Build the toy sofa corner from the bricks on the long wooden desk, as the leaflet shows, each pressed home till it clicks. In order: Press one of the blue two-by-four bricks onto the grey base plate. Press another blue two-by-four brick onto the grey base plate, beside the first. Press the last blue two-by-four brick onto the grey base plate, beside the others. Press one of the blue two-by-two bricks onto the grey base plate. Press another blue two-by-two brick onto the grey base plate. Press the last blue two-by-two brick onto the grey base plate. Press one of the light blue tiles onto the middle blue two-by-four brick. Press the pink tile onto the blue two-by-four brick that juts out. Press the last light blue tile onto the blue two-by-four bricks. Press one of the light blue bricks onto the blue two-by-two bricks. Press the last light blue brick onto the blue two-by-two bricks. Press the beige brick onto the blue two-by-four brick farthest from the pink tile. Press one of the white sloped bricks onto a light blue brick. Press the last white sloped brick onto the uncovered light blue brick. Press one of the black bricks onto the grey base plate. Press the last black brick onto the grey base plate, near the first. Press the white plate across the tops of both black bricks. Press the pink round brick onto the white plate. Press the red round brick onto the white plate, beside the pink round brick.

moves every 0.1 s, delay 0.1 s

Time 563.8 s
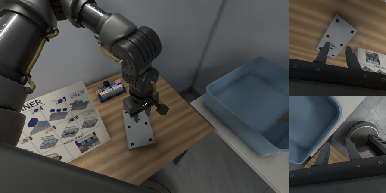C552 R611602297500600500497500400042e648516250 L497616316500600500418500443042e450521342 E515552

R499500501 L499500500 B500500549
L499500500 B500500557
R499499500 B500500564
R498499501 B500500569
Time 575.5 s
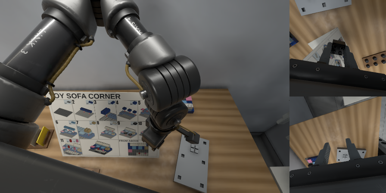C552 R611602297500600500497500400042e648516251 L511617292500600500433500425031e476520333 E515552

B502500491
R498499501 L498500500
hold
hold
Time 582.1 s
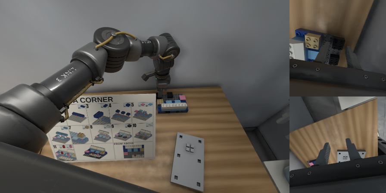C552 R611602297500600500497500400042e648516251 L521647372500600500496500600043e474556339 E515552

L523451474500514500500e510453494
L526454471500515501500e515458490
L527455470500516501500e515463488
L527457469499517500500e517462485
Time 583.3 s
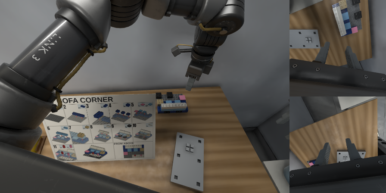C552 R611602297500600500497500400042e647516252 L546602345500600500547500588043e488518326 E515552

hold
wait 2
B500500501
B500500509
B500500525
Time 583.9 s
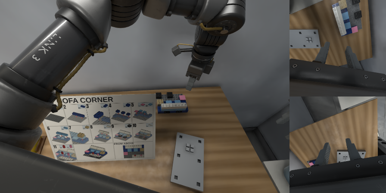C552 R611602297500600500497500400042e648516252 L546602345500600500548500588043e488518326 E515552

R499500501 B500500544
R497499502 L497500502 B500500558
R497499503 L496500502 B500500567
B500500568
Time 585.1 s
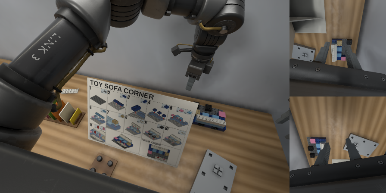C552 R611602297500600500497500400042e648516252 L546602345500600500548500588043e488518326 E515552

L499500501
hold
hold
hold
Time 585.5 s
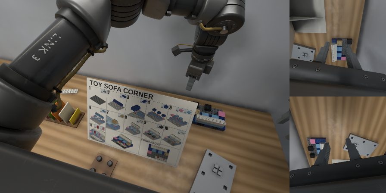C552 R611602297500600500497500400042e648516252 L546602345500600500548500588043e488518326 E515552

L491504503500499500500
L478509509500498500505
L461515517500496500500
L449519522500495500500
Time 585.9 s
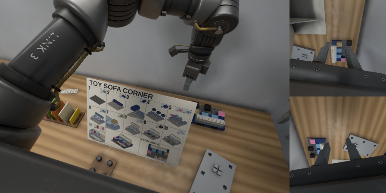C552 R611602297500600500497500400042e647516252 L542603346500600500547500589045e484519329 E515552

L442523524500494500500
L439524524500493500500e445511523
L438523524500493500500e444511519
L437521524500493500500e445511515
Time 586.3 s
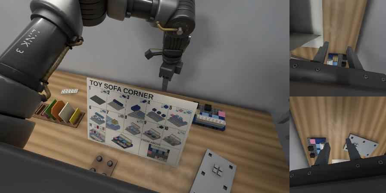C552 R611602297500600500497500400042e648516252 L520612355500600500539500592048e464523339 E515552

L436519523500494500500e446510511
L435516522500493500500e446508507
L435512521500493500500e447507503
L433509521500493501500e446504499
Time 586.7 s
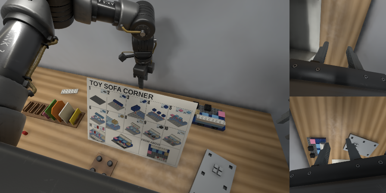C552 R611602297500600500497500400042e648516252 L495620364500600500531500595048e442527343 E515552

L433506519500494501500e449503496
L432504518500493500500e449502493
L433504516500493500500e450502490
L433505515500493500500e453503488
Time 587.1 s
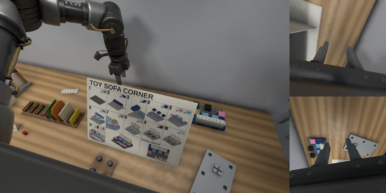C552 R611602297500600500497500400042e648516252 L468623372500600500521500598048e420528342 E515552

L433508513500493500500
L432511512500493500500
L433515511500494501500
L433517510500494501500e464519486
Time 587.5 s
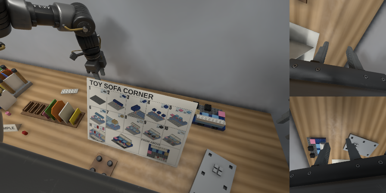C552 R611602297500600500497500400042e648516252 L440626377501600500512500599048e402531337 E515552

L433520508500493501500e467521486
L434523507500493500500e470523486
L436525507501494500500e475522487
L438526506501494500500e481522489
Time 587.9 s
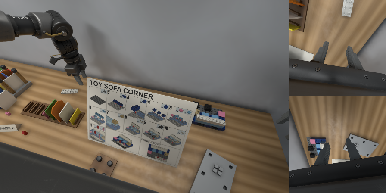C552 R611602297500600500497500400042e648516252 L414634381500600499503501600048e389539331 E515552

L444527505500494501500e487525494
L453526504500495501500
L469523503
L483519502501498500500
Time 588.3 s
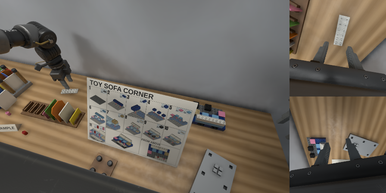C552 R611602297500600500497500400042e648516252 L391645382500600499495501600048e383549328 E515552

L495511501
hold
hold
hold
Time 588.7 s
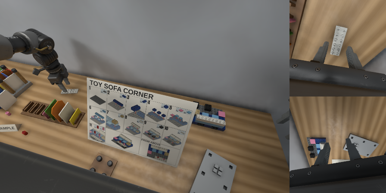C552 R611602297500600500497500400042e648516252 L386650383500600500493500600048e383552328 E515552

hold
L501512500
L502524500500501500500
L501524500
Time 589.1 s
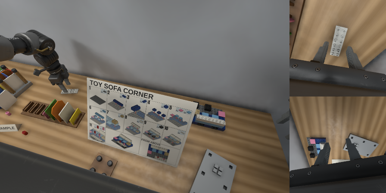C552 R611602297500600500497500400042e648516252 L387653383500600500493500600048e383553328 E515552

L501514501
L500506500
L500503499500500500460
L500501500500500500460
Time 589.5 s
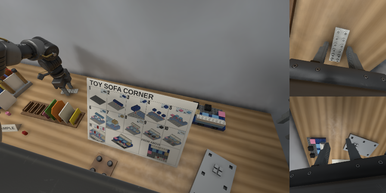C552 R611602297500600500497500400042e648516252 L387658383500600500494500600048e386557329 E515552

L501501500500500500460
L500500500500500500466
L500499500
L500490500
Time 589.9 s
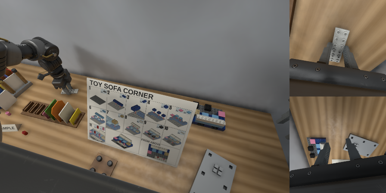C552 R611602297500600500497500400042e648516252 L387659383500600500494500600031e386558329 E515552

L503478500
L515466500500504500500
L530461500500508500500
L546462500500511500500e507473504
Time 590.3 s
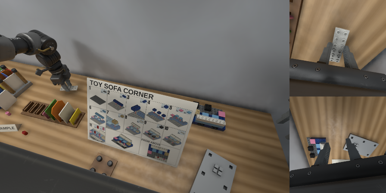C552 R611602297500600500497500400042e648516252 L391649383500600500497500600031e384553328 E515552

L556468500499513500500
L561475499499515500500
L562479499500516500500
L562480500500516500500
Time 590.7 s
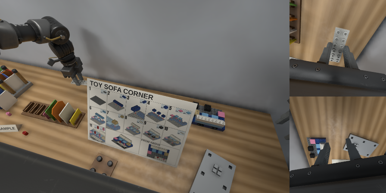C552 R611603297500600500497500400042e648516252 L412638383500600500516500599031e388545331 E515552

L563481499500516500500
L563481498500516500500e536485515
L563482496500516500500
L562482493499516500500
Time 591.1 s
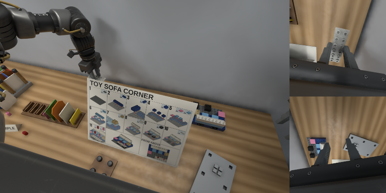C552 R611602297500600500497500400042e648516252 L438629383499600501538500593031e401539337 E515552

L563481490499516500500
L562481487500516500500e540482508
L561481484500516499500e541477505
L560481480500516499500e542478503
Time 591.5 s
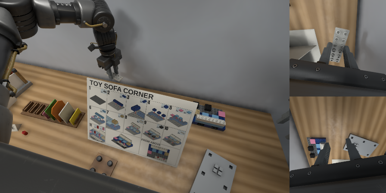C552 R611602297500600500497500400042e648516252 L463622379499600500557500582031e417533342 E515552

L559481478500516500500
L558481476500516500500
L557482474499516500500
L557482472499516500500
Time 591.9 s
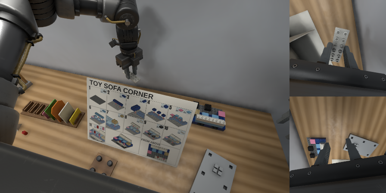C552 R611602297500600500497500400042e647516252 L486614370499600500574500567031e433525343 E515552

L556482471500516500500e545481492
L555481470500515499500e547475487
L554482471500515499500
L548484474500514500500
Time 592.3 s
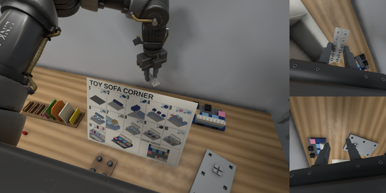C552 R611602297500600500497500400042e647516252 L509607359500600500587500550031e452518340 E515552

L541487479500512500500
L531490484500509500500
L521493489500506499500
L510496494
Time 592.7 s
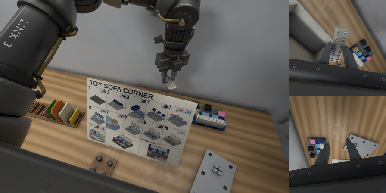C552 R611602297500600500497500400042e647516252 L525602351499600500593501536031e467514335 E515552

hold
hold
hold
hold
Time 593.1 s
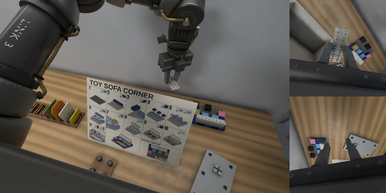C552 R611602297500600500497500400042e648516252 L526601350500600500594500534031e469514334 E515552

L500500500 B500500496
B500500484
B500500466
R501500498 L502500499 B500500448
